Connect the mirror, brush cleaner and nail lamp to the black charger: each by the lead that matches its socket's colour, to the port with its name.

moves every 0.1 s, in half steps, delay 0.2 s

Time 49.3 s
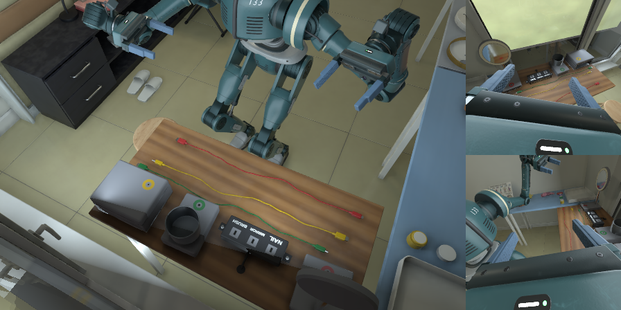C556 R445653450592521467467495406110e402694522 L553639382432538437441523578110e611687438

hold
R500494500 L500494500
R500482500e500482500 L500480500e500480500
R500466500e500464500 L500464500e500466500
R500454500e499456498 L500454500e500454500
R500452500e500454497 L500454500e502452499
R500454500e499456498 L500456500e500456500
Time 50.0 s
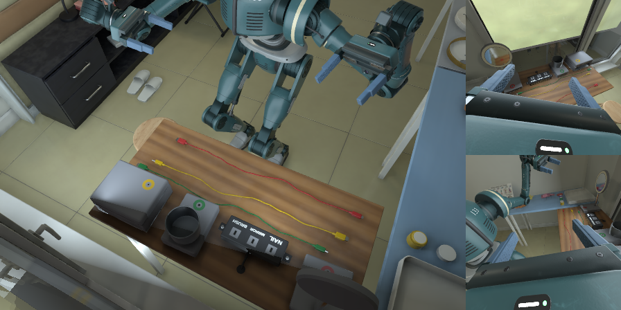C556 R445647450592521467467495406110e402690522 L553633382432538437441523578110e612683438

R500460500e500460500 L500460500e500460500
R500474500e501470504 L500472500e497474503
R500490500
hold
hold
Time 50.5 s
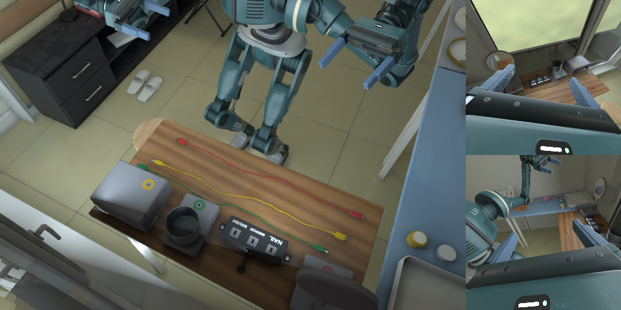C556 R445636451592521467467495406110e402678522 L553622382432538437441523578110e612671438

hold
hold
L498500501
L493504504500504500500
L475516511500512497500e502502506
L452532521502522493500e509500511
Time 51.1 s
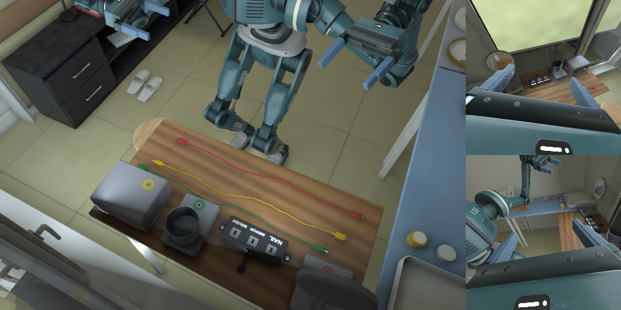C556 R445637450592521467467495406110e402678522 L553623382432538438442523578110e612671438

L434546534502530490500e512502514
L422560550503538492500e513504518
L416568566509544495500e517502522
L417572576513546499500e514502522
L424570583515546502500e514500522
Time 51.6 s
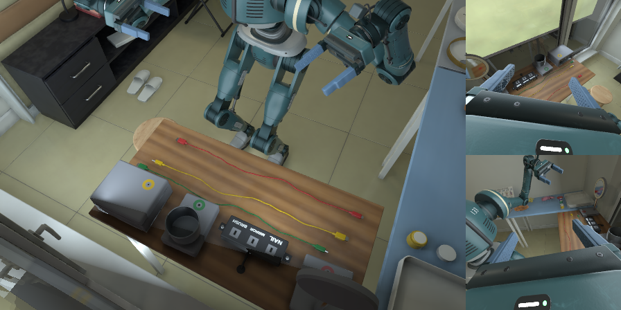C556 R445637450592521467467495406110e402678522 L536635392420544459467524591110e614672441

L435566587520542504500e517498522
L448554583521536506500e519496521
L460542573519528507500e512496516
L472530556517520507500e510496515
L485518537511514506500e506498510
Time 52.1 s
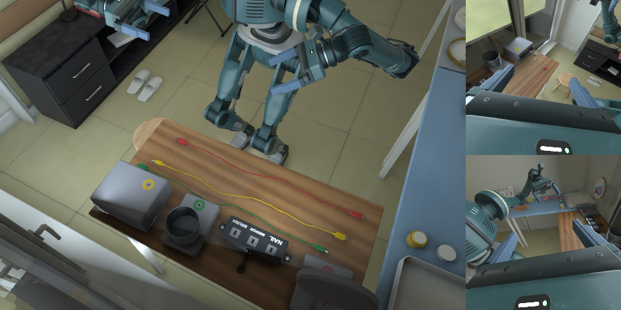C556 R445637450592521467467495406110e402678522 L518653415411546500504507600110e618672447

L492508518505506503500e504498505
L497502505503502500500
hold
L502500499
hold
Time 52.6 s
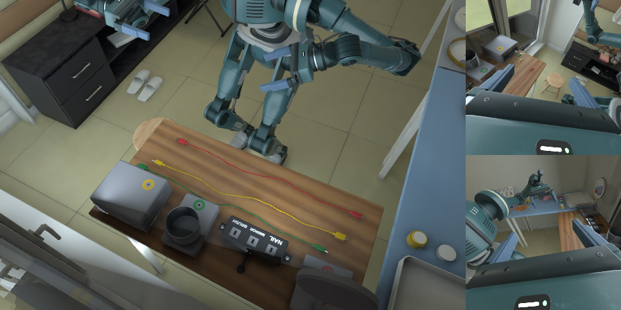C556 R445637450592521467467495406110e402678522 L514657422410542511512500599110e620671449

B501501501
B504504502
B509509505
B514514508
B518518511
B522522514
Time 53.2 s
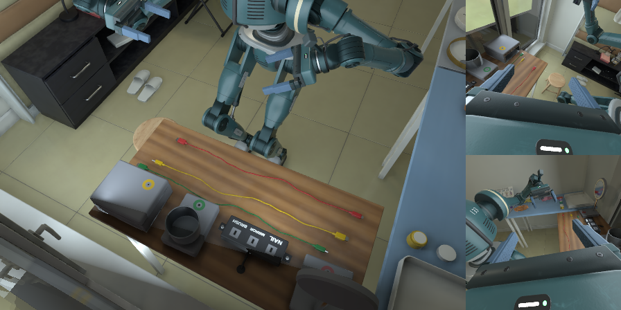C556 R446637446592520468468495405110e403678519 L516656418410542510511500599110e621671448

B526526516
B530530518
B532532519
B534534520
B535535521
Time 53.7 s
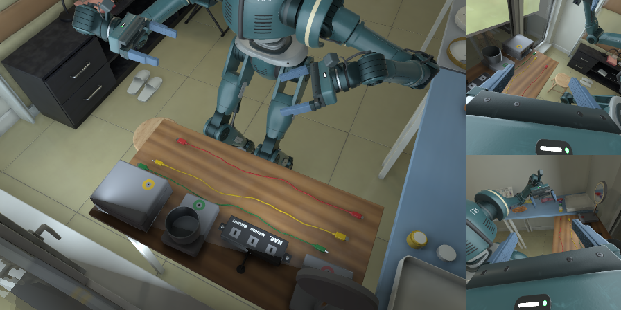C556 R455637422594521474474495404110e406678494 L526657398410542505505500600110e628671435

B536537523
B536537523
B536536522
B535535521
B533533520
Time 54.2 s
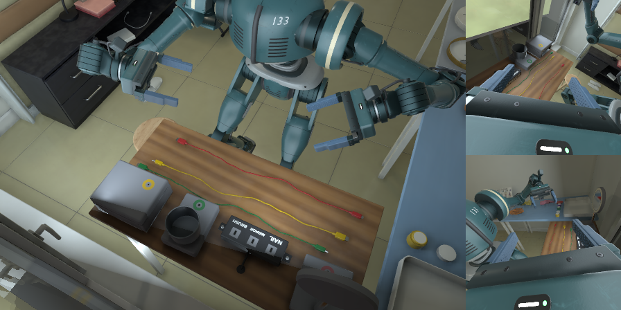C556 R469637389596521482482495402110e415678457 L543657371409542497497500600110e641671417

B531531518
B528529517
B525525515
B521521513
B517516510
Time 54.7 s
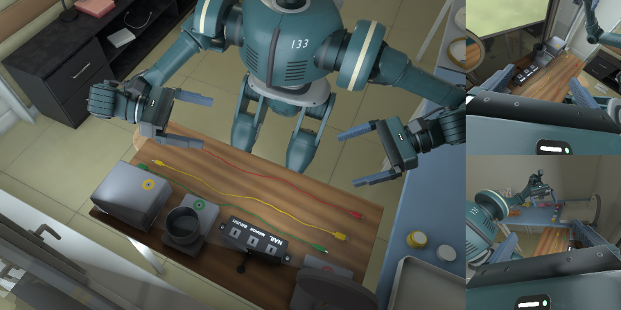C556 R484637361597521489490495401110e425678424 L558657349410542491490500599110e653671401

B512512508
B508508505
hold
hold
hold
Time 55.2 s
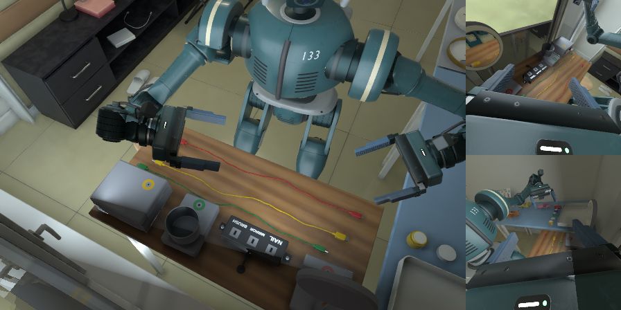C556 R491637350598521492493495400110e430678409 L565657340410542488487500599110e660671394

hold
hold
hold
hold
R490498506501504502500
R475494514504510505500 L502500499500500500460
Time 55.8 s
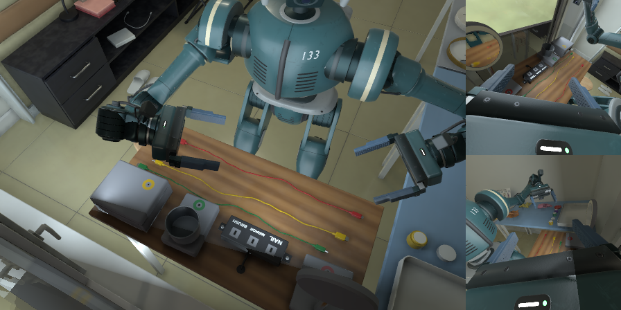C556 R490637350598521492493495400110e430678409 L565657341410542488487500599110e660671394

R453490531506518510500 L505504493504496505460
R435486547508526515500 L508512482508492509460
R421488562510534518500 L511528467517486517460
R413492574513538518500 L507544454525484526460
R417498584514538519500 L480560453532488530460
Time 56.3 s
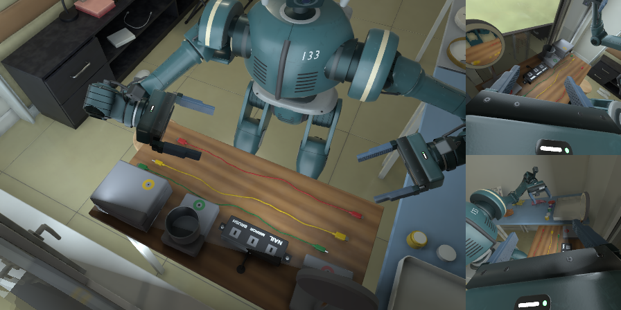C556 R481635357594528480479499402110e422676418 L566658339409540487484496599086e660673395

R424504589514536519500 L452568460534492529460
R435510581512530516500 L438558475527498522465e497478463
R450516571509526513500e482484604 L434542489519504515500e493476453
R458518564509524513500e491484599 L431534494515506511500e481498448
R463520561509522513500e499488589 L426528501512508508500e468526448
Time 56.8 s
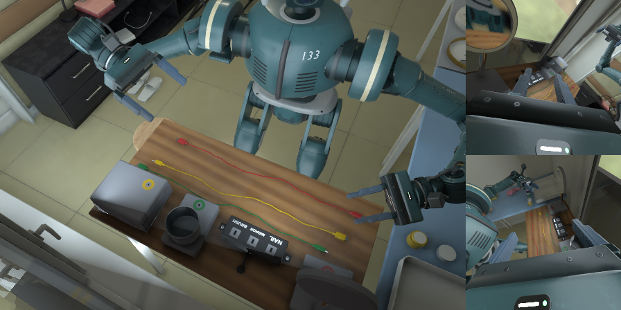C556 R459635379575547454446503416110e408669450 L558673328403520487480464591041e658675393

R469524559509522513500e506508567 L423522506511510506500e455552452
R471528558508522512500e511528543 L416520510510512505500e445560453
R473530551508522512500e514542522 L402518519508516503500e434554446
R477534544508518509500e517546507 L389516528508518501500e423548440
R485530529505512506500 L384512535507520499500e417540439
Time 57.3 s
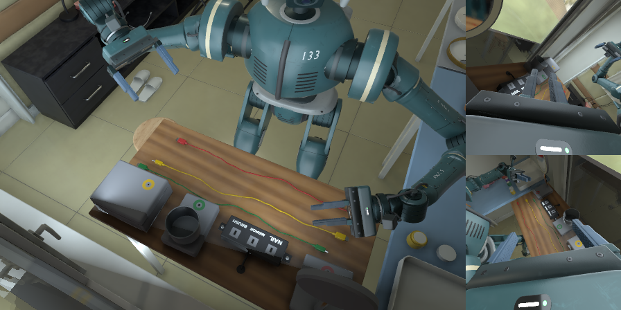C556 R449641396557559442428501431110e408670471 L538681328401513497491452587024e648684379

R492522515503506503500 L384510541503522497500
R497510505501502502500 L388508545500522497500
L390506551498522494500
L393506557496522493500
L396506560493522492500
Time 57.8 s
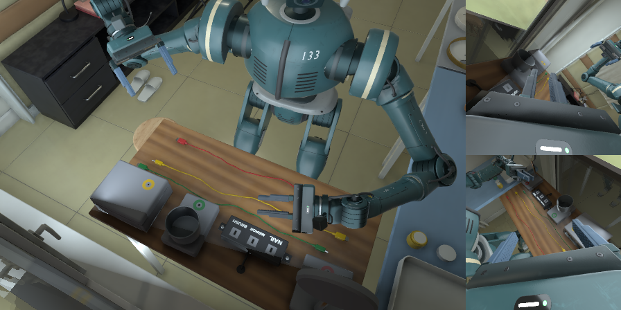C556 R446648404547564439421500439110e412679472 L506685338402514517507447585024e624694364

L398508566491522489500
L402510570487522488500
L409514572484522488500
L412518575481522485500
L416524577477524483500e399462479
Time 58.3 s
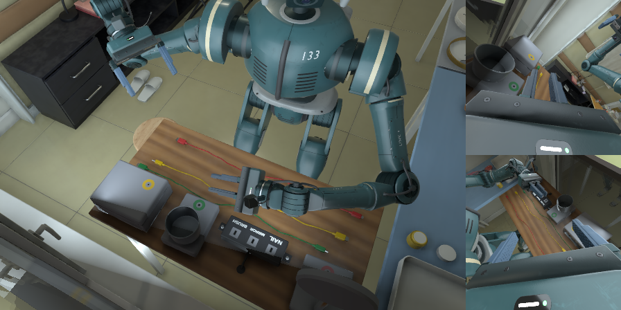C556 R446648403547564439421500439110e412678472 L478687356410524536521452585024e597694353

L421532577471524483500
L427544575467524481500
L433552569463524479500
L444556555459520480500
L456558541456518483500
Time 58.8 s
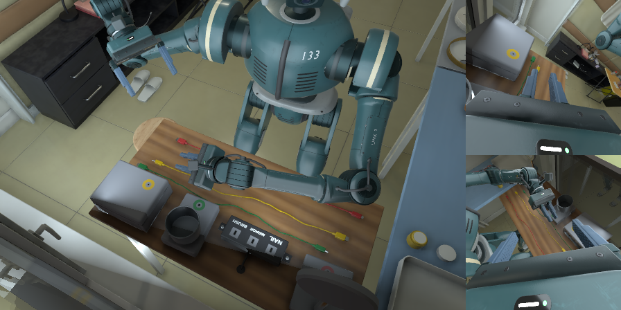C556 R446648403547564439421500439110e412678472 L455696377425547546535469588024e569685350

L470550524461514486500
L480540510468510488500
L487528503476508491500
L493516501488504495500
L497508500
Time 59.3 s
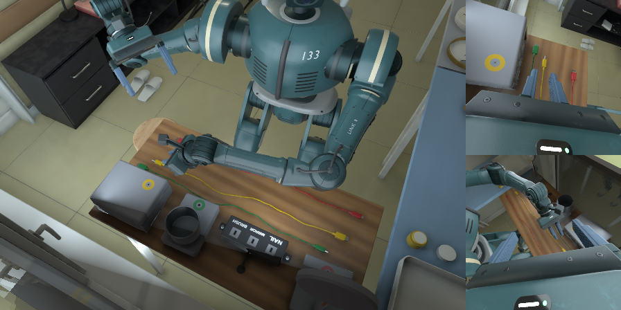C556 R446648403547564439421500439110e412678472 L443710387441573534546496589024e549676354

L499502498497500500500
L500500500
hold
hold
hold
